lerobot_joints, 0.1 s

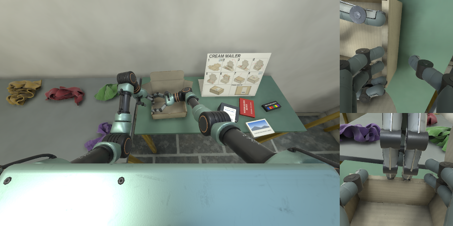R joints 43 -12 23 68 -79 -28, 548 112 87, -11 96 -27, 98 15 10, 80, tips 0 -49 146, 12 48 146, -12 48 147. L joints 25 -4 83 14 -106 -78, 549 144 86, 3 -29 -96, -10 95 -29, 34, tips 0 26 146, 12 -24 147, -12 -25 147. Torso joints 766. Base. Head 0 60. Camera 117 -1 711, 50 0 -87, 0 -100 0
{"right_j1.pos": 42.6, "right_j2.pos": -11.7, "right_j3.pos": 22.8, "right_j4.pos": 67.9, "right_j5.pos": -79.3, "right_j6.pos": -28.0, "right_grip.pos": 64, "right_thumb_x.pos": 0.0, "right_thumb_y.pos": -49.4, "right_thumb_z.pos": 145.8, "right_index_x.pos": 11.5, "right_index_y.pos": 47.5, "right_index_z.pos": 146.4, "right_middle_x.pos": -11.5, "right_middle_y.pos": 48.2, "right_middle_z.pos": 147.0, "left_j1.pos": 25.1, "left_j2.pos": -3.7, "left_j3.pos": 83.2, "left_j4.pos": 13.9, "left_j5.pos": -105.8, "left_j6.pos": -78.4, "left_grip.pos": 27, "left_thumb_x.pos": 0.0, "left_thumb_y.pos": 26.1, "left_thumb_z.pos": 145.7, "left_index_x.pos": 11.5, "left_index_y.pos": -24.4, "left_index_z.pos": 146.6, "left_middle_x.pos": -11.5, "left_middle_y.pos": -25.1, "left_middle_z.pos": 146.9, "t1.pos": 766.4, "forward.pos": 0.0, "left.pos": 0.0, "turn_left.pos": 0.0, "pan.pos": 0.0, "tilt.pos": 60.0}

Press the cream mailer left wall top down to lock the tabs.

{"right_j1.pos": 35.7, "right_j2.pos": -12.9, "right_j3.pos": 37.6, "right_j4.pos": 61.4, "right_j5.pos": -79.9, "right_j6.pos": -20.9, "right_grip.pos": 61, "right_thumb_x.pos": 0.0, "right_thumb_y.pos": -46.4, "right_thumb_z.pos": 146.3, "right_index_x.pos": 11.5, "right_index_y.pos": 47.9, "right_index_z.pos": 146.4, "right_middle_x.pos": -11.5, "right_middle_y.pos": 46.5, "right_middle_z.pos": 147.4, "left_j1.pos": 24.9, "left_j2.pos": -3.6, "left_j3.pos": 82.2, "left_j4.pos": 14.0, "left_j5.pos": -104.7, "left_j6.pos": -79.2, "left_grip.pos": 27, "left_thumb_x.pos": 0.0, "left_thumb_y.pos": 26.1, "left_thumb_z.pos": 145.8, "left_index_x.pos": 11.5, "left_index_y.pos": -24.3, "left_index_z.pos": 146.2, "left_middle_x.pos": -11.5, "left_middle_y.pos": -25.0, "left_middle_z.pos": 147.0, "t1.pos": 765.6, "forward.pos": 0.0, "left.pos": 0.0, "turn_left.pos": 0.0, "pan.pos": 0.0, "tilt.pos": 59.9}
